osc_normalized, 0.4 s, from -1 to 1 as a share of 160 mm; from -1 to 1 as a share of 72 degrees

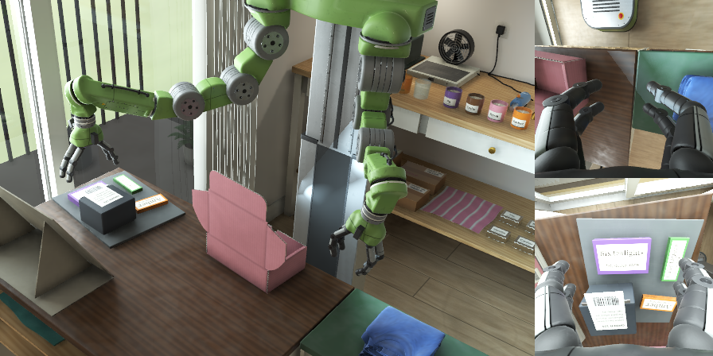R 556 -481 994, 0 0 -100, -100 9 0, 126, tips 19 -81 143, 18 81 143, -18 81 142, -18 -81 142. L 419 361 1013, 0 -26 -97, -1 97 -26, 60, tips 18 38 146, 18 -38 147, -18 -37 147, -18 37 146. Base. Camera 1545 926 1968, -69 -51 -51, -62 78 5

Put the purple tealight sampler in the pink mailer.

[0.030, 0.022, -0.263, 0.000, 0.000, 0.000, -1.00, 0.000, 0.000, 0.000, 0.000, 0.000, 0.000, 0.000, 0.000, 0.000, 0.000, 0.000, 0.000, 0.000, 0.000, 0.000, 0.000, 0.000, 0.000, 0.04, 0.000, 0.000, 0.000, 0.000, 0.000, 0.000, 0.000, 0.000, 0.000, 0.000, 0.000, 0.000, 0.000, 0.000, 0.000]
